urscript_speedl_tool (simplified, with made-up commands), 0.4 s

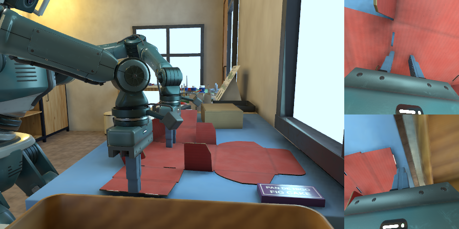R -74 220 475, 0 100 -1, -21 0 -98, 0. L -6 235 833, 0 100 0, -22 0 -98, 39. Base. Camera 250, 0 17 99, 100 1 0

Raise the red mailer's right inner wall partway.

right: speedl(in_tool([0.000, -0.035, -0.007, 0.00, 0.00, 0.00]), a=5)
right: rq_move(255)
left: speedl(in_tool([0.000, 0.000, 0.000, 0.00, 0.00, 0.00]), a=5)
left: rq_move(162)
set_base([0.000, -0.001, -0.002])
